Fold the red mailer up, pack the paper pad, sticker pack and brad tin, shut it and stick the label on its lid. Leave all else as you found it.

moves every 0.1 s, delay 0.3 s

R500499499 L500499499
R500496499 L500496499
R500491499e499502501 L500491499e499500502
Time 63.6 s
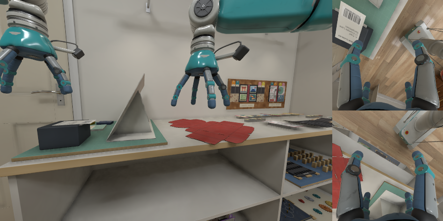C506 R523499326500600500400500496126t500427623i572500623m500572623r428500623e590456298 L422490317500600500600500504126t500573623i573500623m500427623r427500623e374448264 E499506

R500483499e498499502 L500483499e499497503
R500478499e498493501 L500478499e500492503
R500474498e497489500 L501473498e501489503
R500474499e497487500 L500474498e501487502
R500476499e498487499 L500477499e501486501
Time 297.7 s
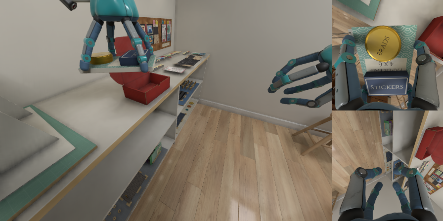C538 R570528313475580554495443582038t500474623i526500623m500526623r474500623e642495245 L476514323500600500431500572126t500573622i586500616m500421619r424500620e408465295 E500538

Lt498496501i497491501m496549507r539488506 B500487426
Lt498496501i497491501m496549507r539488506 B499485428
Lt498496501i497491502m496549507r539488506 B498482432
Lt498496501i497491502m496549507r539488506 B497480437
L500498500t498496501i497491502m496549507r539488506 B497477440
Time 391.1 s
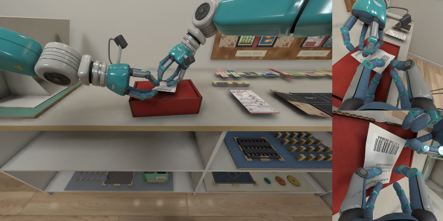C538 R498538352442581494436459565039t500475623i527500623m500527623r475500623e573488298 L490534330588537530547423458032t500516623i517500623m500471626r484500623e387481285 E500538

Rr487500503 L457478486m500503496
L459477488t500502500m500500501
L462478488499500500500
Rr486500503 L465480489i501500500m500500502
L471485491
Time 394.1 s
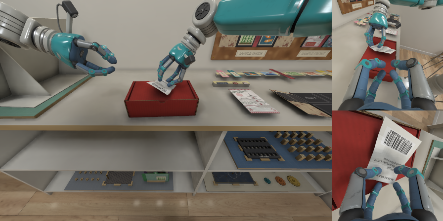C538 R499538353442581495436459565040t500473623i527500623m500527623r473500623e573488298 L463520336591541506538424448024t500520621i517500621m500483621r483500621e385450284 E500538

Rr486500504 L520510504500516501500e536518517
Rt500491502 L521512498499516500500e534521512
L522513494499515500500
Rr486500503 L522512492500513500500
L514507494500507500500
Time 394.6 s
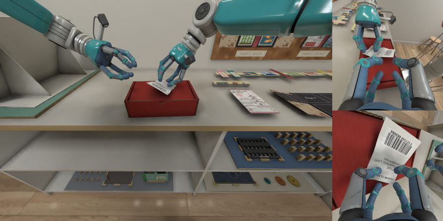C538 R499537353442581495436459565040t500474623i527500623m500527623r473500623e573488298 L473525341588543479523424439034t500524623i523500623m500476623r476500623e406458297 E500538

L505502498
L500499501500500500500
Rr485500503
hold
hold
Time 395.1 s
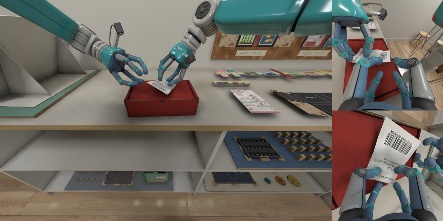C538 R499537353442582495436459565040t500473623i527500623m500527623r474500623e574488298 L480529338584543466513424437034t500524623i524500623m500476623r476500623e417465300 E500538

Rt500492502
L500500502
L500501502
Rr484500503 L501501502
hold
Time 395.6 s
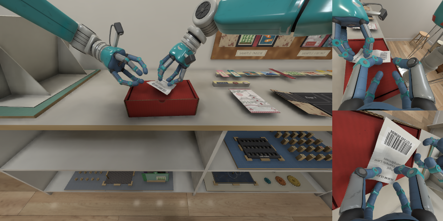C538 R499537353442582495436459565040t500473623i527500623m500527623r474500623e574488298 L480529338584543466513424437034t500524623i524500623m500476623r476500623e417465300 E500538

hold
hold
Rr484500502 L505502498
L510505497
Rr483500502 L513506497
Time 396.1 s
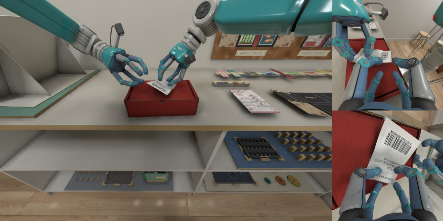C538 R499537353442582495436459565040t500474623i527500623m500527623r474500623e574488298 L480530339584543466513424437034t500524623i524500623m500476623r476500623e418466300 E500538

L513506497
L512506496e509501501
L511506497e511500501
L508503499
hold
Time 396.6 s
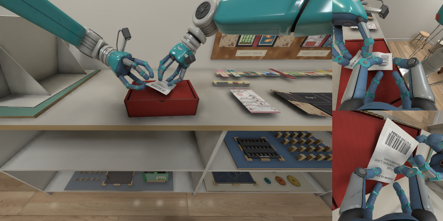C538 R499537353442582495436459565039t500474623i527500623m500527623r473500623e574488298 L485533337584543466513424437034t500524623i524500623m500476623r476500623e420467300 E500538

Rr484500503
Lt500496500i496500500m500504500r505500500
L500499500t500495500i495500500m500505500
Rr483500504 Lt500495500i495500500m500505500r506500500
Lt500495500i494500500m500506500r506500500
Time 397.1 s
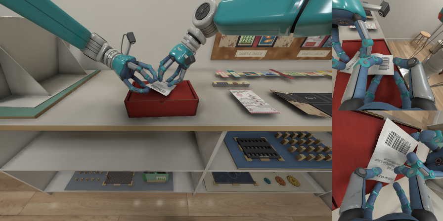C538 R499538353442582495436459565039t500474623i527500623m500527623r473500623e573488298 L488535336584543466513424437034t500524623i524500623m500476623r476500623e423468301 E500538

Lt500495500i495500500m500506500r506500500
Lt500495500i494500500m500506500r506500500
Lt500495500i494500500m500506500r506500500
Lt500495500i494500500m500506500r506500500
Lt500495500i494500500m500506500r506500500
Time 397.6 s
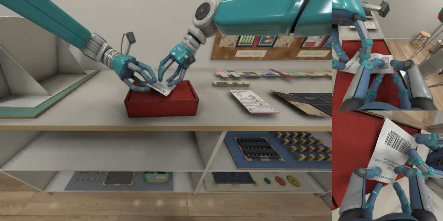C538 R499538353442582495436459565040t500474623i527500623m500527623r473500623e574488298 L488535336584543466513424437018t500516623i516500623m500484624r485500624e423468301 E500538

Lt500495500i494500499m500506499r507500499
Lt500495500i494500499m500507499r507500499
Lt500499499i496500499m500504499r504500498
Lt500495497i492500496m500508496r508500495
Lt500492495i488500492m500512492r513500492
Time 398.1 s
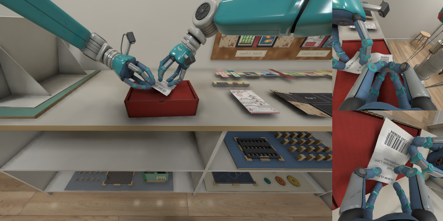C538 R499538353442582495436459565040t500474623i527500623m500527623r473500623e574488298 L488535336584543466513424437004t500509624i509500624m500491624r492500624e423468301 E500538

Lm500511493
Rr482500504 Lt500493496i490500494r512500493
Lt500494496
hold
Rt500492503r481500503
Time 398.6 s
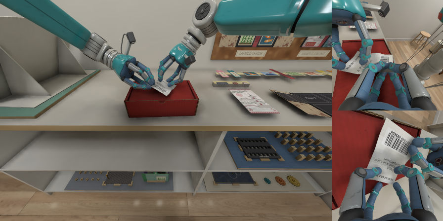C538 R499538353442582495436459565040t500474623i527500623m500527623r474500623e574488298 L488535336584543466513424437001t500507623i507500623m500493623r493500623e423468301 E500538

R503509500
R503506500
R503502500
R503498500
R503495499
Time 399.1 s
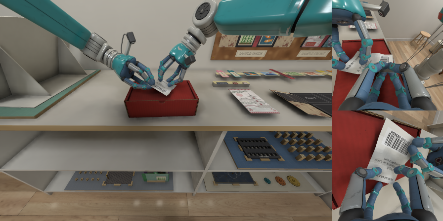C538 R499538353443582495436459565040t500474623i527500623m500527623r473500623e574488298 L488535336584543466513424437001t500507622i507500623m500493623r493500623e423468301 E500538

R503489499
R503484500500500499500t500504499i499500500m500499500r497500500
R503484499501500495500t500511496i493500498m500494498r515500496
R504489498501501489500t500517494i486500495m500486495r527500492
R503492497501501485500t500503499i500500501m500501500r506500498
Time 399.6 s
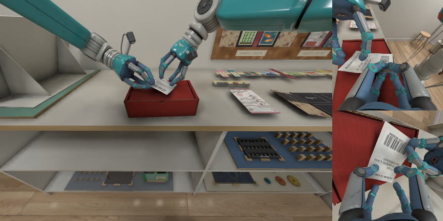C538 R500534353443582495436460565047t500466626i527500623m500527623r458500626e575487298 L488535336584543466513424437001t500507622i507500623m500493623r493500623e423468300 E500538

R502493497501501484500i504500501m500504501r502500500
R503494497501501483500t500495502i507500502m500507502r497500502
R504495498501501483500m500503501
R503494497501501483500
R503494497501501483500
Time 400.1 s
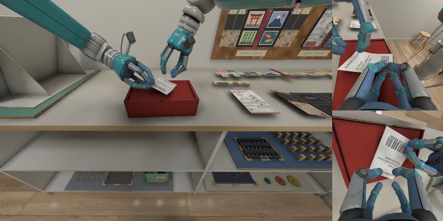C538 R502530352463593497429474566035t500475623i523500623m500523622r474500622e572479300 L488535336584543466513424437001t500507622i507500623m500493623r493500623e423468300 E500538

R503494497501501483500 Lt500494497m500511493
R503495498501501484500
R502496498501500490500
hold
R501499499500500499500
